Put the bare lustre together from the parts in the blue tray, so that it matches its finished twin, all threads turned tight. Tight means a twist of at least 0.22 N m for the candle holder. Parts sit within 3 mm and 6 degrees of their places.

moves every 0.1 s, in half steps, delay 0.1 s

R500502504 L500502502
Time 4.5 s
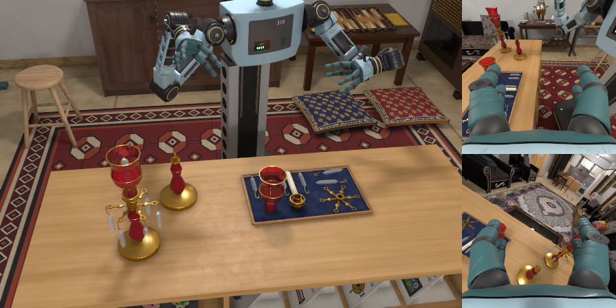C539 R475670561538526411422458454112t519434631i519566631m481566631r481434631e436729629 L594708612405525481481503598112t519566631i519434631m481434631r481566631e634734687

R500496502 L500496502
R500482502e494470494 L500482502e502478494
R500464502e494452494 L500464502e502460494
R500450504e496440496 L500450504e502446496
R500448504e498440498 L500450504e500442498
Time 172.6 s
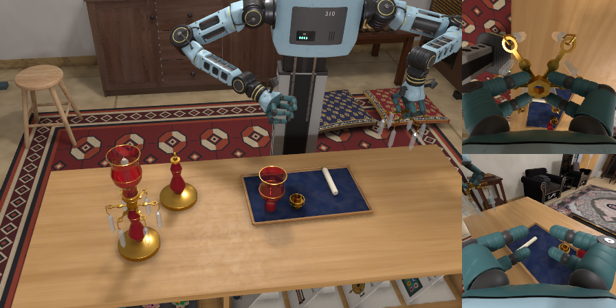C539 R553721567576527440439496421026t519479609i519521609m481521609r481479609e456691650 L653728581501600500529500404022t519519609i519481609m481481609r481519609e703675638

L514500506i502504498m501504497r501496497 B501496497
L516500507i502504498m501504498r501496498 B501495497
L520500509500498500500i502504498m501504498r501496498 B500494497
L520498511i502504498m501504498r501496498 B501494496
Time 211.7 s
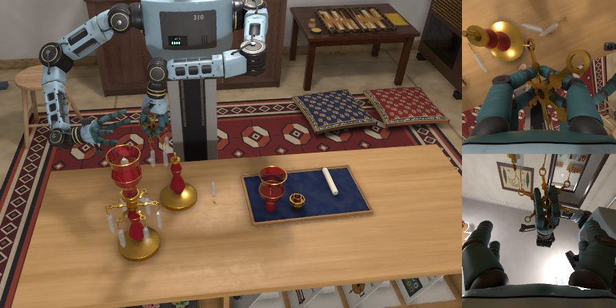C539 R408725558595470495509513599112t519425625i519575626m481575626r481425626e344697621 L435730558486598485403490524000t519506628i519496628m481496628r481506629e518673581

R538522507489506478500 L508472494500488500500
R540516505489506478500 L506476494498490500500
R540506503491506482500 L506480496498490500500
R538498503492506486500 L506482498
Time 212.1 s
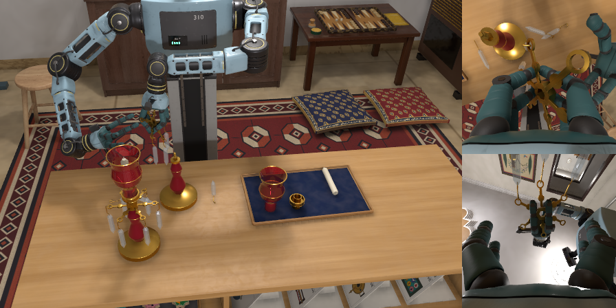C539 R413728559590458495514517598112t519425625i519575626m481575626r481425626e350705620 L436725557487598484402489517000t519506628i519496628m481496628r481506629e518671581

R536490501496504490500 L506486498500494500500
R534486501 L504488498
R532486501 L504492500500496500500
R528486501
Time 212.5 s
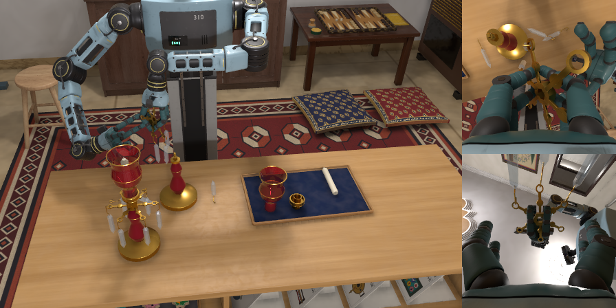C539 R419727559587451494518519597112t519425625i519575626m481575626r481425626e353709620 L436723556487598483402490514000t519506628i519496628m481496628r481506629e519670581

R524490501
R518492501 L502500502
R512496500
hold
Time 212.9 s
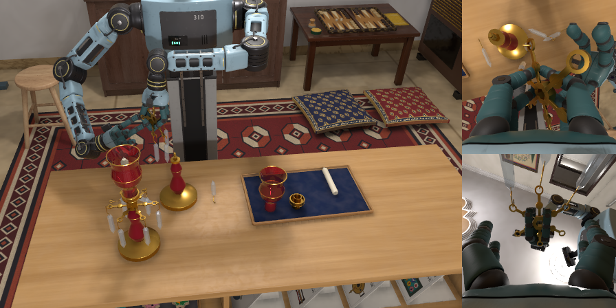C539 R423725559587451494518519597112t519425625i519575626m481575626r481425626e353709620 L436722556487598483401490513000t519506628i519496628m481496628r481506629e519670581

R504500502
hold
hold
hold
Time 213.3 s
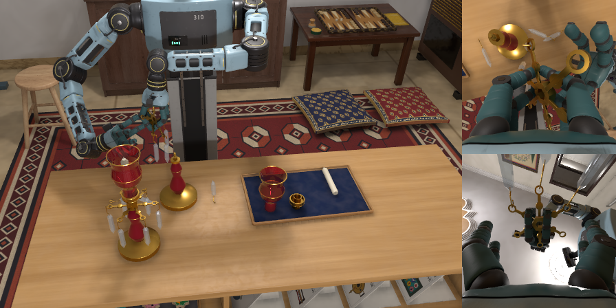C539 R424725559587451494518519597112t519425625i519575626m481575626r481425626e353709620 L436722556487598483401490513000t519506628i519496628m481496628r481506629e518670581

hold
hold
R510494502
R520488503498500500500
